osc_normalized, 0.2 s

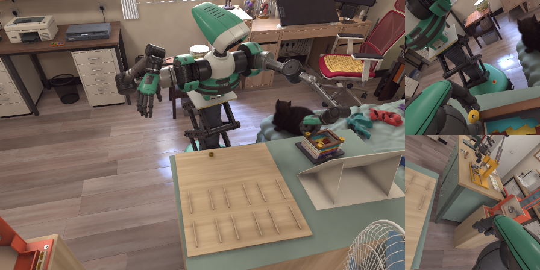R 327 -449 309, 0 0 -100, 76 -65 0, 96, tips 15 -12 123, 21 106 124, 4 106 125, -13 107 122, -28 104 102. L 573 245 100, 0 0 -100, 97 25 0, 17, tips 14 -31 124, 24 -61 125, 7 -64 126, -10 -43 56, -22 -42 51. Base. Camera 1212 -638 925, -68 32 -66, 42 91 0

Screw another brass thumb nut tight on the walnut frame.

[0.000, 0.000, 0.000, 0.000, 0.000, 0.000, -1.00, 0.000, 0.000, 0.000, 0.000, 0.000, 0.000, 0.000, 0.000, 0.000, 0.000, 0.000, 0.000, 0.000, 0.000, 0.000, -0.001, -0.004, 0.011, -0.001, 0.005, 0.346, 0.62, 0.000, 0.038, 0.007, -0.001, -0.021, 0.004, 0.001, -0.029, 0.007, 0.000, 0.000, 0.000, 0.000, 0.000, 0.000, 0.000, 0.000, 0.000]
